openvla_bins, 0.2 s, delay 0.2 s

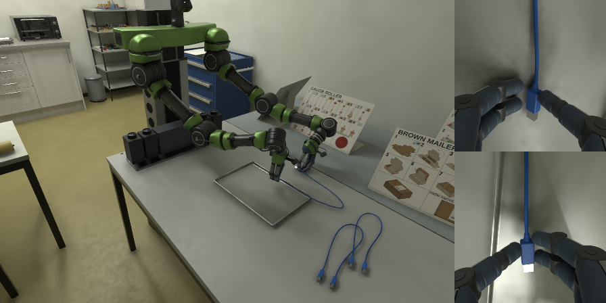R 224 115 1198, -2 86 51, -56 41 -72, 10, tips 0 -17 144, 12 10 146, -12 10 146. L 372 83 1318, -28 89 36, -81 -1 -59, 16, tips 0 18 145, 12 -16 147, -12 -16 147. Base. Camera 1479, 3 -86 -51

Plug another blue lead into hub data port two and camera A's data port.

128 128 128 128 128 128 0 128 128 128 128 128 128 128 128 128 126 130 127 132 131 123 30 128 128 128 128 128 128 128 128 128 128 128 128
